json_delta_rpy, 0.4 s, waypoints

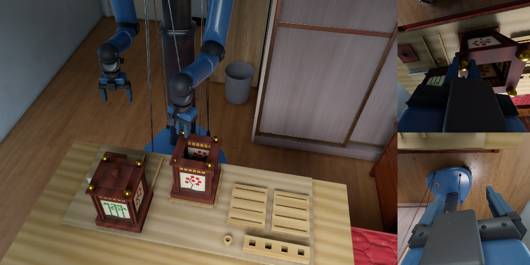R 310 -225 984, 1 0 -100, 0 -100 0, 94. L 515 64 1006, 0 0 -100, 51 86 0, 23. Base. Camera 1407 152 1940, -69 -2 -72, -3 100 0

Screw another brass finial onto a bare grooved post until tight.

{"right": {"position": {"x": 0.0, "y": -0.1, "z": -0.3}}, "left": {"position": {"x": 0.4, "y": -0.1, "z": -6.3}, "grip": 0.00}}
